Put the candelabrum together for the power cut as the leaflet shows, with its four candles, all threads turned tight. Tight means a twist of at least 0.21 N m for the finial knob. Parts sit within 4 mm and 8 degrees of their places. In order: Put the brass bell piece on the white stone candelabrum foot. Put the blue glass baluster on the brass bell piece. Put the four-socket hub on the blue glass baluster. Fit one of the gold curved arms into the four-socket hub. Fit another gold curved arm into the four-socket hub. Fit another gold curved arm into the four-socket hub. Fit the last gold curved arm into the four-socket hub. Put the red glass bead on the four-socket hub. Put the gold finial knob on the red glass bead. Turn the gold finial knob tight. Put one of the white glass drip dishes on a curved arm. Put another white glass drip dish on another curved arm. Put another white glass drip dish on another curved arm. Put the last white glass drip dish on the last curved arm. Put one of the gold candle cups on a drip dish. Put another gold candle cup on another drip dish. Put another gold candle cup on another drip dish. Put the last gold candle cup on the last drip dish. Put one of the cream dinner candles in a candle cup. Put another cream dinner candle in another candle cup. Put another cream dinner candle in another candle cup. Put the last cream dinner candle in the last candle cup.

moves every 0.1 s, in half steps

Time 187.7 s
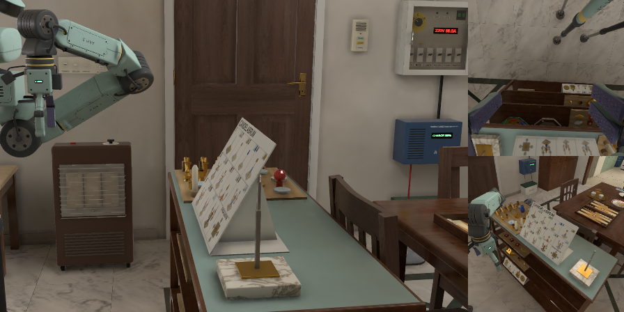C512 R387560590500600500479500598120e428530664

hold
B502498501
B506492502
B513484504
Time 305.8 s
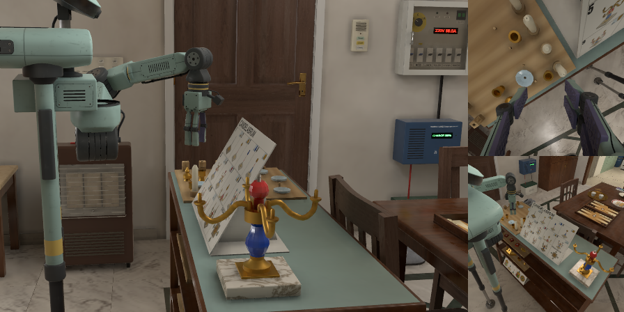C512 R470584703499600500460499408056e390546728

R470546608501460497500e430508485
R470548608502464499500e435498480
R471550610502472499500e449512487
R474552602502482499500
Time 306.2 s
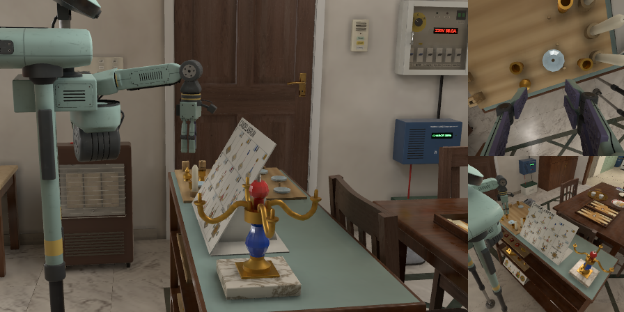C512 R464595727500600499484499401056e376549725

R478550587502488499500
R483544562
R492530535
R500512513
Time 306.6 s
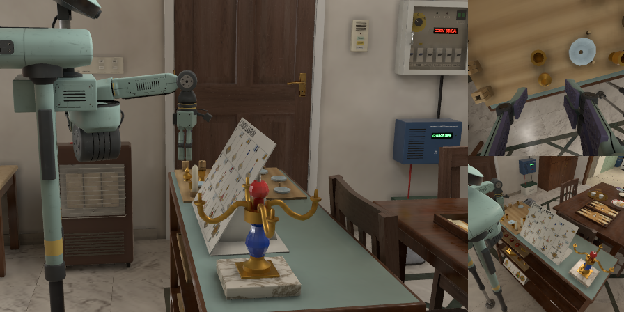C512 R461603739500600499488499401056e372555726

R502502504
hold
hold
R502524499500500500490
R500550500
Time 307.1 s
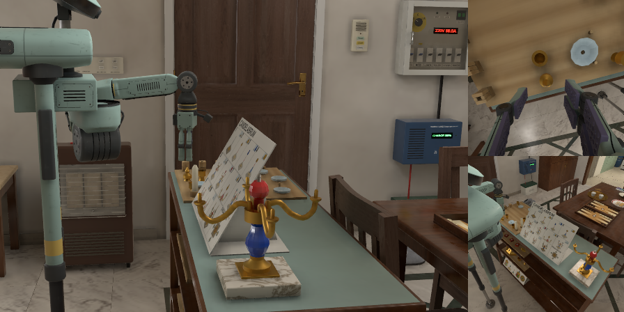C512 R461603739500600500487500401056e372556726

R500568500
R500568500
R500556500
R500536500
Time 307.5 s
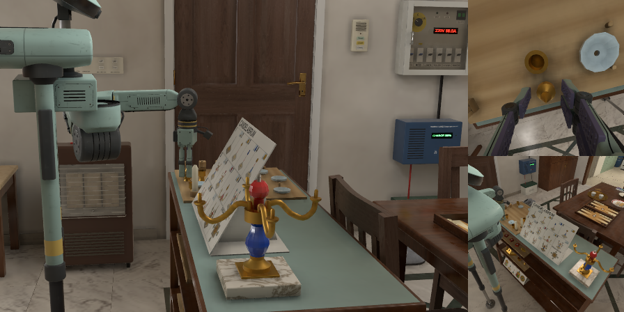C512 R461619739500600500487500401046e371562727

R500516500
hold
hold
R500500500500500500474
hold
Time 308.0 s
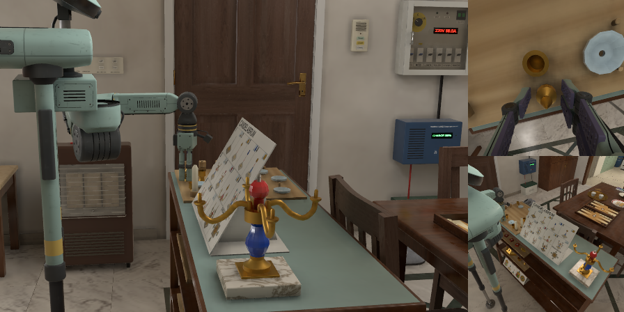C512 R461621739500600500487500401046e371563727

hold
hold
hold
hold
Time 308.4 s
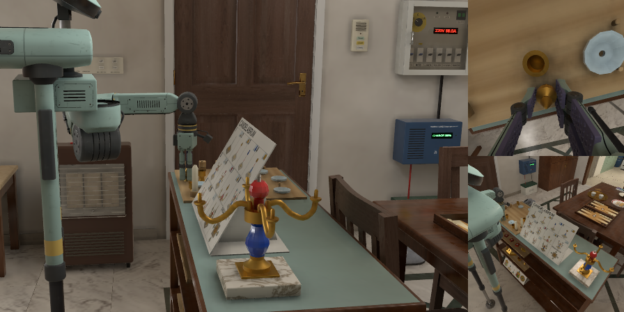C512 R461621739500600500487500401029e371563727

hold
hold
R500496500
R501478497
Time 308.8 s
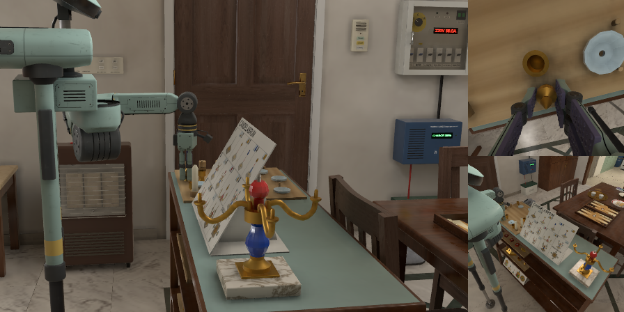C512 R461621739500600500487500401028e371563727

R504458489
R509444464500498500500
R516436437500494500500
R521434416500492500500
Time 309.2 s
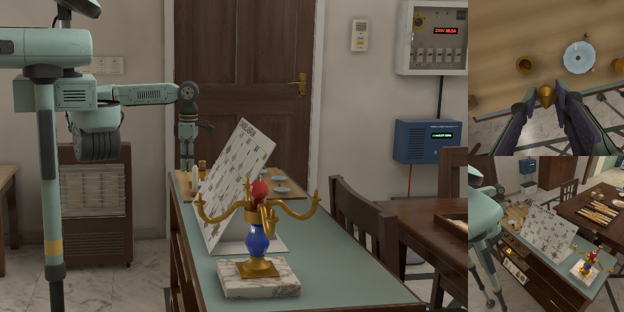C512 R463609731500600500489500401028e373557726

R526432403500488500500
R527434400498486501500
R528434397498484501500
R528440397498482501500
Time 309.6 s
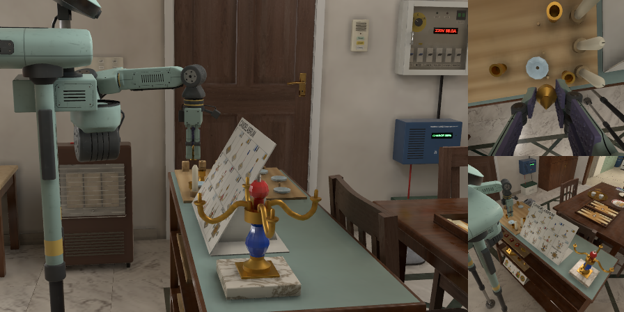C512 R469595710500600501500501400028e380544725

R531442394498480501500e560460500
R532448391497478499500e576484510
R534452388497476499500e589488510
R534458388498476501500e600488505
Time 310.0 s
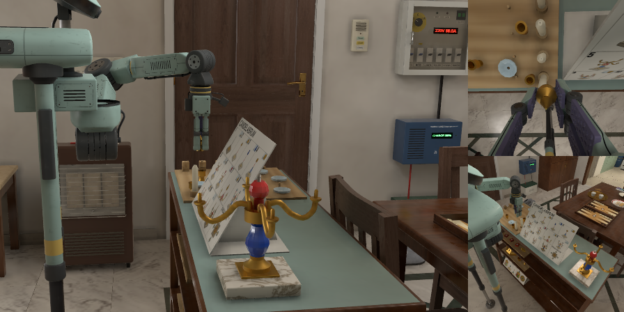C512 R475583686500600501516501401028e396538726

R534464388498476501500e604480494
R535466385500476500500e609478487
R533468384499474498500e617484479
R532470382497474499500e621492470
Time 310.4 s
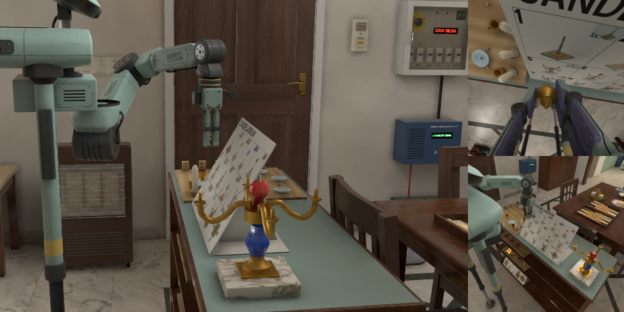C512 R483575661500600501534501406028e421533723

R532474382497474499500e625494459
R530478383497474499500e619492447
R529480381500472500500e617492434
R526480380500474500500e613496425
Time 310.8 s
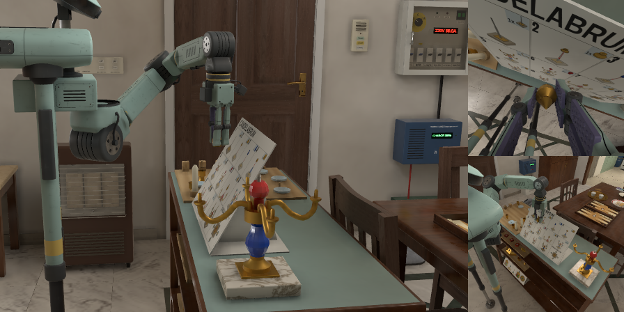C512 R489570635499600501553501415028e447531711

R527480378499474498500e610502415
R525482379499474498500e596500409
R525484379497474499500e582496403
R526484380497476499500e570494397
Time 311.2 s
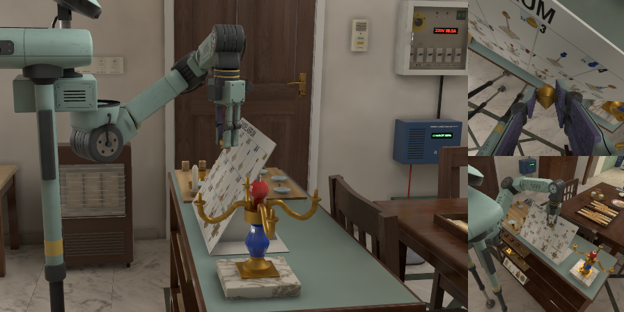C512 R494566611499600501566501425028e469530690

R527486382499478498500e561498392
R528488380499478498500e548492388
R531488380498480496500e542500384
R531488380498482496500e538510381
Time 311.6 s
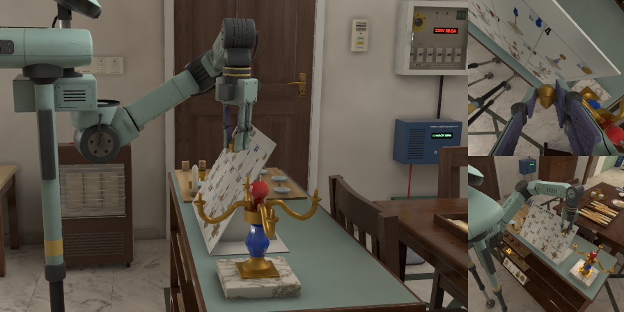C512 R500563581499600501579501439028e481529664

R529492381497482499500e524506380
R530492379497484499500e509498376
R532492378499486498500e498500372
R532494382498490496500e489506372
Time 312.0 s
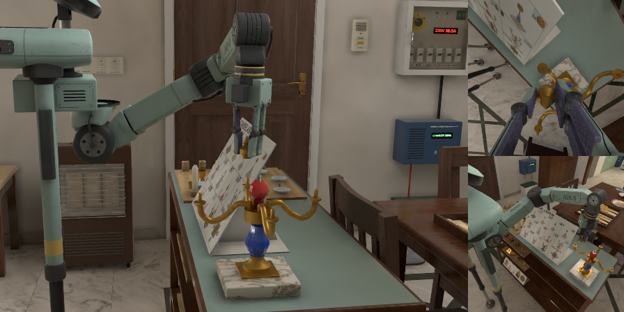C512 R507561555498600501586502449028e483530636

R530500392498494496500
R523506415
R517512443
R512510474
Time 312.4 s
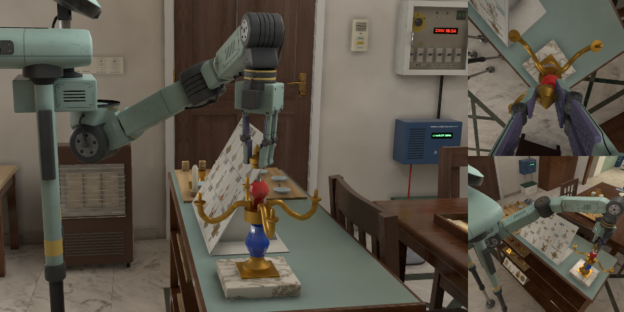C512 R511562536499600501587501451028e479533613

hold
hold
hold
hold
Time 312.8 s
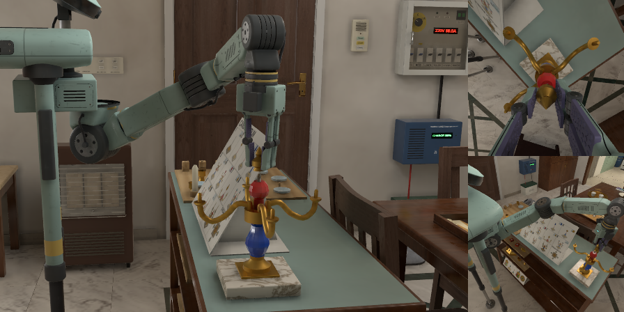C512 R512562535500600500587500451028e479533613

R502504499
R502508499
R500510500
R501510502
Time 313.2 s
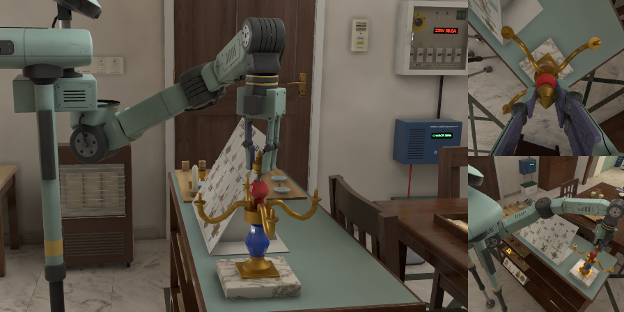C512 R512564535500600500587500451028e479534613

R501510502
R500510500
R500510500
R500510500
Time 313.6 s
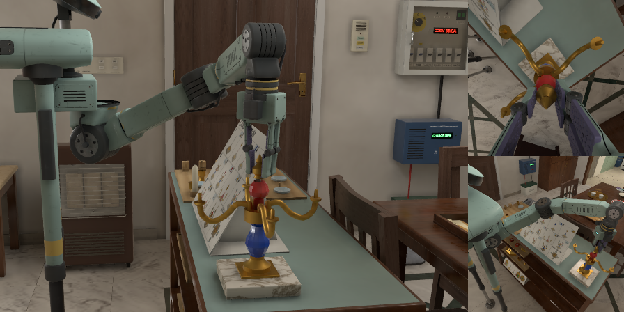C512 R512566535500600500587500451028e480535614

hold
hold
R500500500500544500500
R500500500500588500500
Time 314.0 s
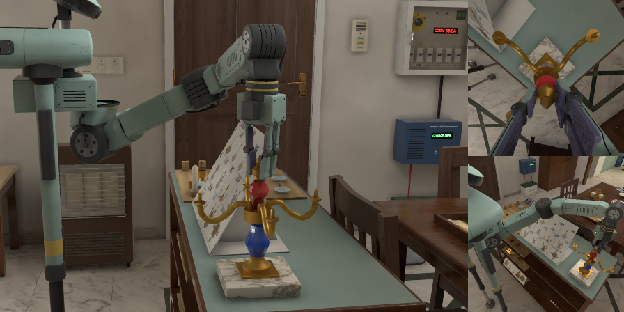C512 R512567535499600500574501433028e481535614

R500500500500604500500
R500500500500606500500
R500500500500606500500
R500500500500606500500
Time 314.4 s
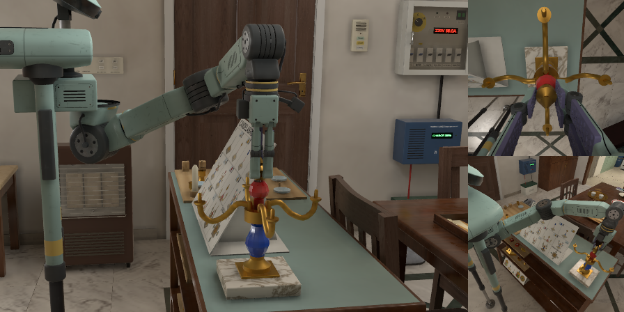C512 R512567535500600501504501400028e481537613

R500500500498604501500
R500500500498606501500
R500500500500606500500
R500500500500604500500
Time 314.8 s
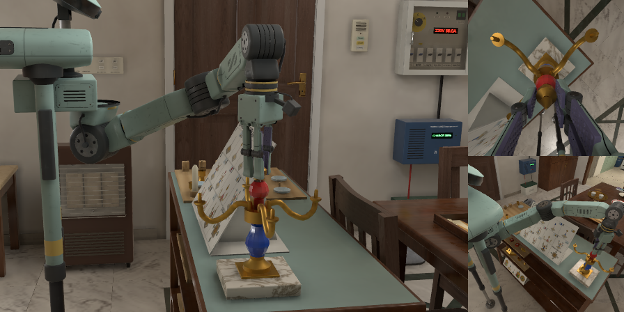C512 R512567535501600501431501427028e482538613

R500500500498604501500
R500500500500606500500
R498500501501604502500
R498500501501604502500
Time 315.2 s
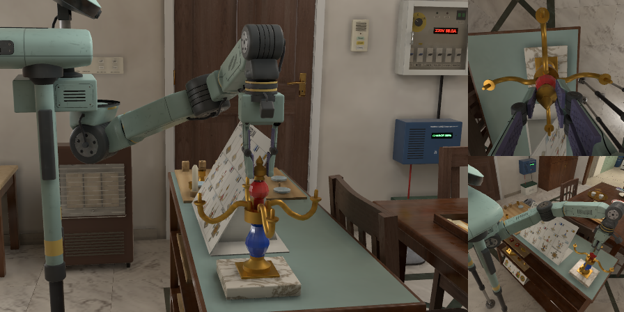C512 R512567535501600500400501499028e483540613

R498500501501604502500
R498500501501606502500
R498500501501606502500
R499500503501606502500
